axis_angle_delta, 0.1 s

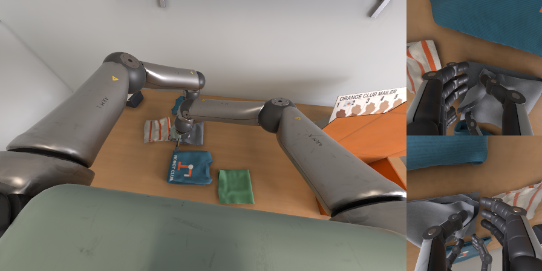R 510 201 861, 25 29 -92, -15 95 26, 21, tips 0 -20 145, 23 18 147, 0 19 146, -23 18 146. L 625 191 860, 0 26 -96, 14 -95 -26, 19, tips 0 19 145, 23 -18 147, 0 -18 146, -23 -18 147. Base. Head 7 57. Camera 126 10 1512, 53 7 -84, 13 -99 0

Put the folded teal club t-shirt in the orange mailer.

right position: -0.2 1.4 0.1; rotation: 0.99 0.17 0.00 1.5; gripper: 2.7; thumb: 0.0 -0.5 0.0; index: 0.0 0.5 0.0; middle: 0.0 0.4 0.0; ring: 0.0 0.5 0.0
left position: -0.3 1.6 0.0; rotation: 0.99 -0.16 0.00 1.5; gripper: 2.6; thumb: 0.0 0.5 0.0; index: 0.0 -0.4 0.0; middle: 0.0 -0.4 0.0; ring: 0.0 -0.4 0.0
base: 0.0 0.0 0.0
head: 0.1 0.0
